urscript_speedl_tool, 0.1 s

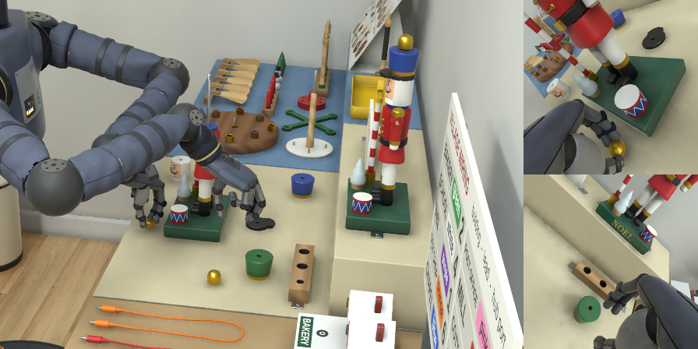R -8 811 1540, 0 100 0, 100 0 -2, 37, tips 16 21 125, 24 73 126, 7 73 125, -10 40 66, -21 39 60. L -203 928 1716, 0 100 0, -57 0 -82, 17, tips 15 -30 124, 23 -63 126, 6 -61 126, -10 -41 58, -21 -40 53. Base. Camera 953, 2 42 90, 100 -5 0

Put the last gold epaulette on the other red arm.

speedl(in_tool([0.000, 0.000, 0.000, 0.00, 0.00, 0.00]), a=5) # right
rq_move(154) # right
set_thumb([0.000, 0.000, 0.000]) # right
set_index([0.000, 0.000, 0.000]) # right
set_middle([0.000, 0.000, 0.000]) # right
set_ring([0.000, 0.000, 0.000]) # right
set_little([0.000, 0.000, 0.000]) # right
speedl(in_tool([0.008, -0.002, -0.147, 0.01, 0.01, 0.18]), a=5) # left
rq_move(249) # left
set_thumb([0.000, 0.000, 0.000]) # left
set_index([0.000, 0.000, 0.000]) # left
set_middle([0.000, 0.000, 0.000]) # left
set_ring([0.000, 0.000, 0.000]) # left
set_little([0.000, 0.000, 0.000]) # left
set_base([0.000, 0.000, 0.00])
